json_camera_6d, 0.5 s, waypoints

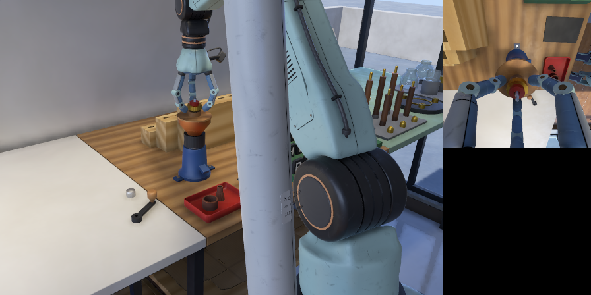R -71 -113 1064, -2 91 42, 18 41 -89, 45, tips 0 -30 147, 27 15 146, -27 15 147. Base. Camera 552, 3 -91 -42
{"arm": {"position": [-0.071, -0.113, 1.064], "rotation": [0.983, -0.058, 0.173, 0.181, 0.412, -0.893], "gripper": 0.045, "thumb": [0.000, -0.030, 0.147], "index": [0.027, 0.015, 0.146], "middle": [-0.027, 0.015, 0.147]}, "base": [0.000, 0.000, 0.000]}

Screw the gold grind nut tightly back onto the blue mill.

{"arm": {"position": [-0.071, -0.113, 1.064], "rotation": [0.983, -0.058, 0.173, 0.181, 0.412, -0.893], "gripper": 0.034, "thumb": [0.000, -0.024, 0.147], "index": [0.023, 0.013, 0.146], "middle": [-0.022, 0.012, 0.147]}, "base": [0.000, 0.000, 0.000]}
